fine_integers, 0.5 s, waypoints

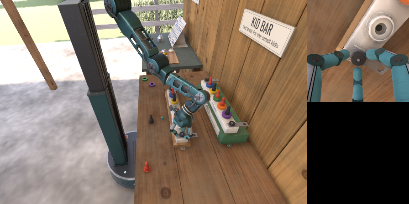R 332 -382 75, 1 1 -100, 100 0 1, 37, tips 0 -26 152, 23 13 152, -23 13 153. Base. Camera 155 -908 747, 5 77 -64, 99 -11 -5
33249,-38181,7458,22193,22211,145,3667,0,-2639,15236,2302,1329,15213,-2333,1347,15276,0,0,0

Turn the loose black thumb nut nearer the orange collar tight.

33099,-37997,7403,6852,30682,95,3660,0,-2636,15241,2274,1324,15156,-2348,1298,15281,3,0,-3
